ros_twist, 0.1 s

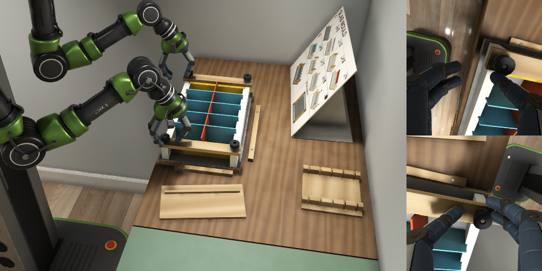R 457 33 958, -7 -1 -100, -94 -33 7, 35, tips 0 -25 146, 12 24 147, -12 30 147. L 404 374 960, 5 -1 -100, 99 16 4, 40, tips 0 31 146, 12 -26 146, -12 -26 146. Base. Camera 737 -955 1833, -14 75 -64, 98 18 0

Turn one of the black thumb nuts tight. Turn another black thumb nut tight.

right_twist: {linear: {x: 0.000, y: 0.000, z: 0.000}, angular: {x: 0.00, y: 0.00, z: 0.00}}
right_gripper: {position: 0.031}
right_thumb: {thumb_x: 0.000, thumb_y: 0.000, thumb_z: 0.000}
right_index: {index_x: 0.000, index_y: 0.000, index_z: 0.000}
right_middle: {middle_x: 0.000, middle_y: -0.013, middle_z: -0.001}
left_twist: {linear: {x: 0.029, y: 0.036, z: -0.007}, angular: {x: 0.00, y: 0.00, z: 0.00}}
left_gripper: {position: 0.029}
left_thumb: {thumb_x: 0.000, thumb_y: 0.000, thumb_z: 0.000}
left_index: {index_x: 0.000, index_y: 0.000, index_z: 0.000}
left_middle: {middle_x: 0.000, middle_y: 0.000, middle_z: 0.000}
cmd_vel: {linear: {x: -0.001, y: -0.005}, angular: {z: 0.00}}
